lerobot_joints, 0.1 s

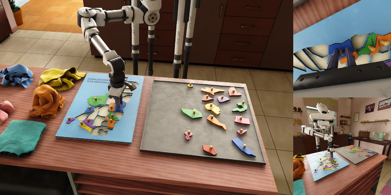R joints 44 98 -103 106 -86 75 -39, 726 57 809, 0 0 -100, 99 16 0, 22. Torso joints 603. Base. Camera 1524 566 1631, -70 -32 -64, -41 91 1
{"j1.pos": 44.5, "j2.pos": 97.6, "j3.pos": -103.4, "j4.pos": 105.7, "j5.pos": -86.3, "j6.pos": 74.9, "j7.pos": -39.3, "grip.pos": 20, "t1.pos": 603.5, "forward.pos": 0.0, "left.pos": 0.0, "turn_left.pos": 0.0}

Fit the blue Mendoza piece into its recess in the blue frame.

{"j1.pos": 44.5, "j2.pos": 97.6, "j3.pos": -103.4, "j4.pos": 105.7, "j5.pos": -86.3, "j6.pos": 74.9, "j7.pos": -39.3, "grip.pos": 26, "t1.pos": 603.5, "forward.pos": -0.1, "left.pos": -0.1, "turn_left.pos": 0.0}
